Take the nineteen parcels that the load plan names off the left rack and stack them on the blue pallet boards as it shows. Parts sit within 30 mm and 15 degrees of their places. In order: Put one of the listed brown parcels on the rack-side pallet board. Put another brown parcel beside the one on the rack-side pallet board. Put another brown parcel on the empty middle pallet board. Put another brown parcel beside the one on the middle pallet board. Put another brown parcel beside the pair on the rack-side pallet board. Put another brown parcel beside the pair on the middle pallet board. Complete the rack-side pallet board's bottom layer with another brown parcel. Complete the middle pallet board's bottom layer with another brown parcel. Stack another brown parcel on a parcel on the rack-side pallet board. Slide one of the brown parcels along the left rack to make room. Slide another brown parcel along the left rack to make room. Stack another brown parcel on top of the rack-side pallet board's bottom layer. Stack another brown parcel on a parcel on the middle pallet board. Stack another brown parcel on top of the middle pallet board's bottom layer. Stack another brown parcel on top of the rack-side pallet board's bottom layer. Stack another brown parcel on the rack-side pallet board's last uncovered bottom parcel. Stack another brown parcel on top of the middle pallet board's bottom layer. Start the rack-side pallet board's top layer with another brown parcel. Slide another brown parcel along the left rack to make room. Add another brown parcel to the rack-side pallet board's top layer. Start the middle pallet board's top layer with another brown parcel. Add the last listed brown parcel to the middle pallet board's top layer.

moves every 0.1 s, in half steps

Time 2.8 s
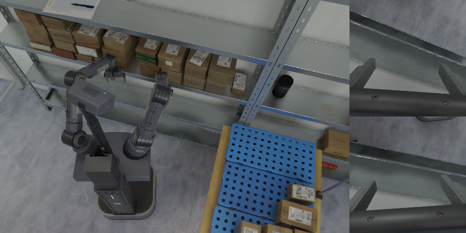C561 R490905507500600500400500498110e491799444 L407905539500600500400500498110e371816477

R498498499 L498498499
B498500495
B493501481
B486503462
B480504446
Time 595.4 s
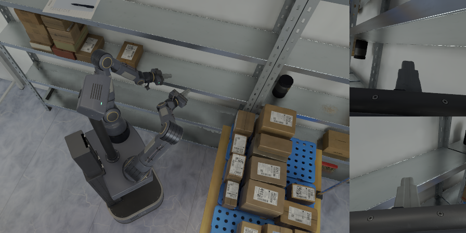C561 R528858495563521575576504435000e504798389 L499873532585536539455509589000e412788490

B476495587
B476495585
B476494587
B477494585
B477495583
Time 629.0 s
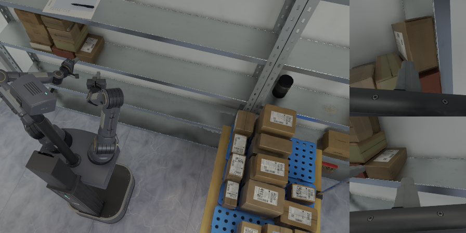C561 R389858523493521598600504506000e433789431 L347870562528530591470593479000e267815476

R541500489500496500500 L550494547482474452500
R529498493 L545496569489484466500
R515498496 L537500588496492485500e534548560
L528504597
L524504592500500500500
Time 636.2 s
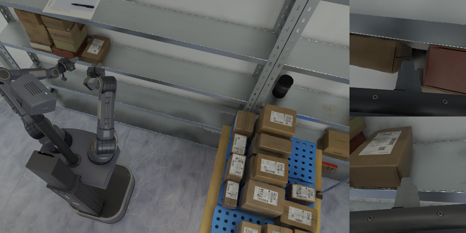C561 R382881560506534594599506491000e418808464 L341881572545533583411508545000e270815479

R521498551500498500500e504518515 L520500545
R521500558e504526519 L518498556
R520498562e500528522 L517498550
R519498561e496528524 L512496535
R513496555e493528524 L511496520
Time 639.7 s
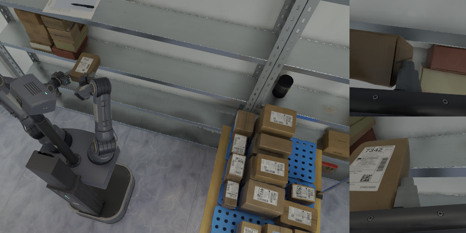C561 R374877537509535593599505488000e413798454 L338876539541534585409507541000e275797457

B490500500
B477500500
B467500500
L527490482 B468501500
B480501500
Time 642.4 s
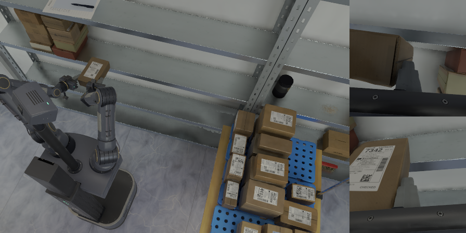C561 R391877525517535592598505480000e422798439 L355876531548534581413507549000e284796453

B505491485
B505493487
B504494488
B503495490
B502496493
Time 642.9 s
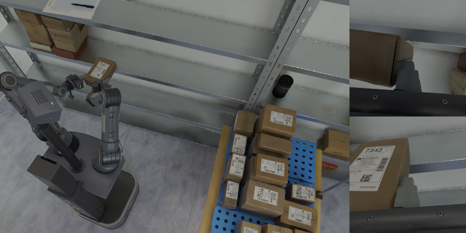C561 R400877525521535591597505476000e428798437 L364876532552534579415507553000e292796458

B502497496
hold
B501499498
B501498496
B502497493
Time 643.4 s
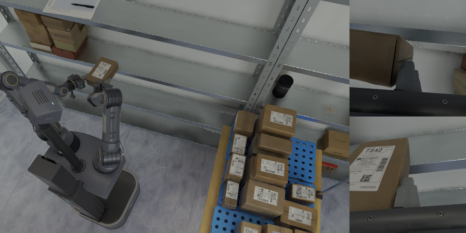C561 R403877525522535591597505474000e430798437 L367876532553534578416507554000e294796459

B503495491
B504494489
B505493488
B505492486
B505491485
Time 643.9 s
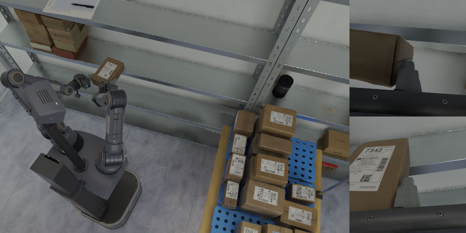C561 R412877524526535590595505471000e435798435 L377876533556534576418507557000e300796463

B506491484
B506491484
B506491484
B505492485
B505493486
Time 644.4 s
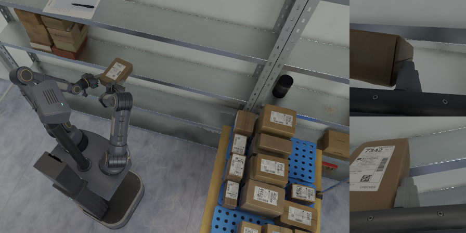C561 R425877522531535589594505465000e443798432 L390876533560534573421507561000e310796467

B504493488
B504494490
B503495492
B502497494
hold
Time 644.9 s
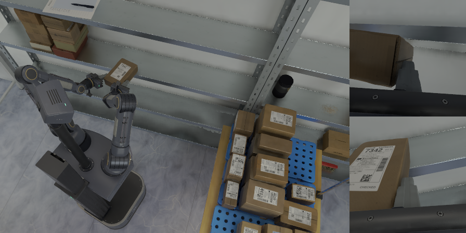C561 R432877521534535587592505462000e448798430 L398876533562534570424507564000e316796470

B500500499
B501499498
B502497495
B503495492
B504494489
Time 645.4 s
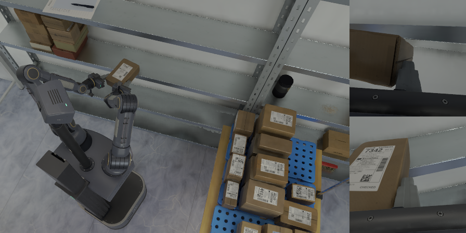C561 R436877520535535587592505460000e449798429 L402876532563534569425507565000e318796471

B505493487
B505492486
B505492485
B505491484
B506491484
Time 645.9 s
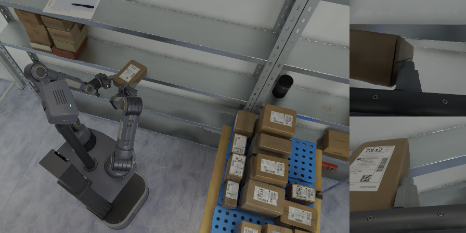C561 R448877517540535585589505456000e456798426 L414876531567534566428507569000e327796474

B506491484
B506492485
B505492486
B505493487
B504494489
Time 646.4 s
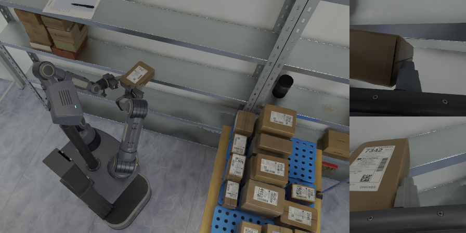C561 R458877514544535583587505451000e463798422 L425876530570534563432507573000e336796477

B503495492
B502496494
B501498496
hold
B501499498
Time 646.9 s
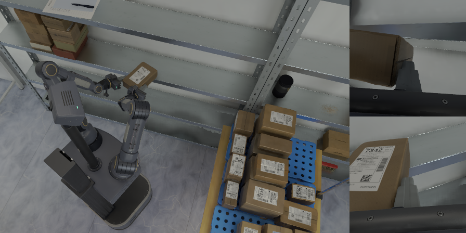C561 R462877512546535582586505450000e465798420 L430876529571534561433507574000e340796478

B502498496
B503496493
B503494490
B504493488
B505493487
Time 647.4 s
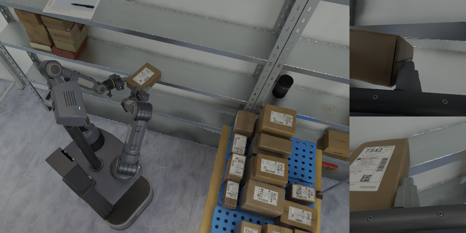C561 R468877510548535581585505447000e468798418 L436876527573534559435507576000e345796479

B505492485
B506491484
B506491483
B506491484
B505491485
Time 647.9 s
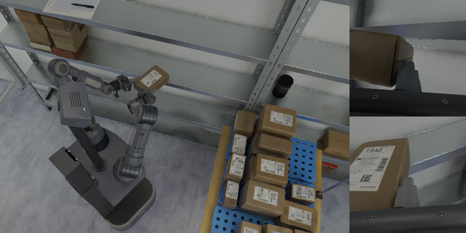C561 R481877505553535578581505442000e475798414 L450876524576534555440507580000e355796481

B505492486
B505493487
B504493488
B503494490
B502496493
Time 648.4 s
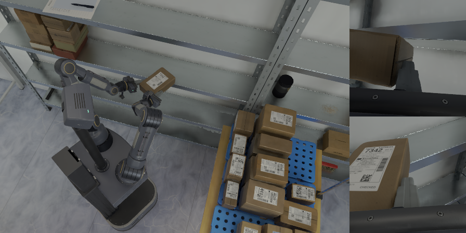C561 R490877501556535575579505439000e480798409 L460876521579534551443507582000e363796482

B502498496
hold
B501499498
B501498496
B502496493
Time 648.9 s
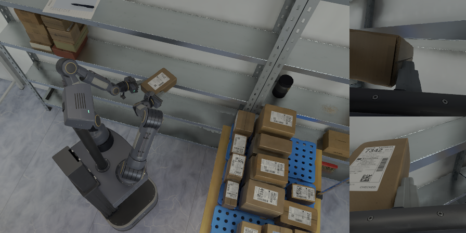C561 R492877500557535575578505438000e481798408 L462876520579534550444507583000e365796483

B503495491
B504494489
B505493487
B505492486
B506491484
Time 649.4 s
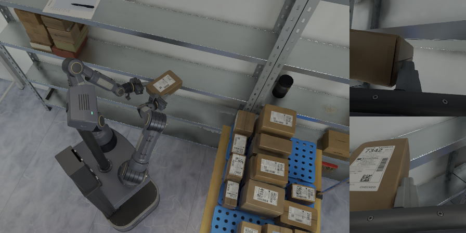C561 R501877495560535572575505435000e486798404 L472876517581534547448507585000e373796484

B506491484
B506491484
B505491485
B505491485
B505493486
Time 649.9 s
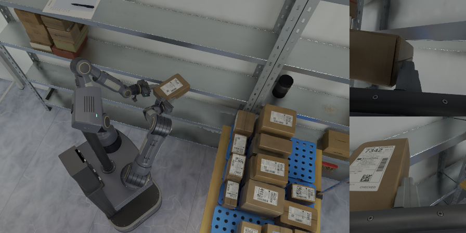C561 R511877488564535569572505430000e491798399 L484876512584534542453507588000e383796484

B505494487
B504495490
B503495493
B502497495
hold
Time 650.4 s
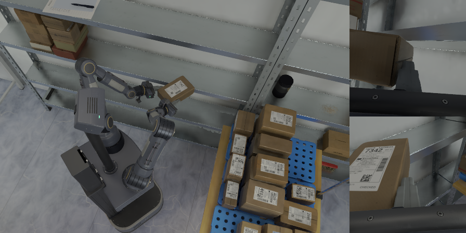C561 R517877484566535567570505428000e495798395 L490876509585534540455507589000e390796484

B500499498
B501498497
B502497494
B503496492
B504494490
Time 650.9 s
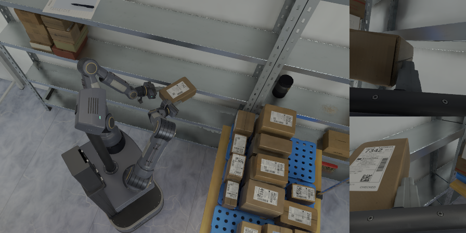C561 R520877482567535565568505427000e496798393 L494876507586534538457507590000e392796484

B504493488
B505492486
B505491485
B506491484
B506491484
